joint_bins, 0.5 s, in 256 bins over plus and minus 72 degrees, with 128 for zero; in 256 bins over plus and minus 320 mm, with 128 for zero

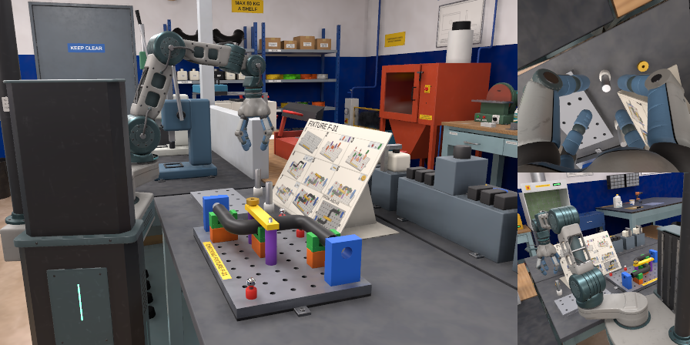R joints 21 46 14 93 0 71 78, 368 -420 177, 1 -3 -100, -82 -57 1, 60, tips 0 -40 157, 40 0 157, 0 39 157, -39 0 157. Torso joints 579. Base. Camera -1079 -318 401, 97 -8 -22, -8 -100 -1

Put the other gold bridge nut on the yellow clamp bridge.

146 110 163 103 129 121 87 96 128 128 128 128 128 128 128 128 128 128 128 128 128 128 128 128
